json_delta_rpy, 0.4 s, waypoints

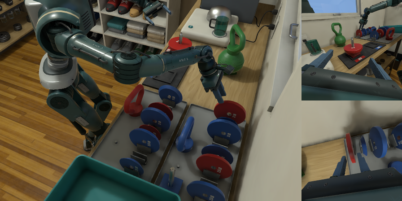R 630 -427 987, 43 -30 -85, -57 -82 0, 34. L 533 269 973, 34 -94 -9, -89 -29 -35, 110. Base. Camera 214 -1071 1712, 13 68 -72, 98 -19 0

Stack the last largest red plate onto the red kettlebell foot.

{"right": {"position": {"x": 29.3, "y": -18.5, "z": -56.4}, "rotation": {"roll": -0.1, "pitch": -0.1, "yaw": 0.5}}, "left": {"position": {"x": 0.1, "y": 0.1, "z": 0.0}}}
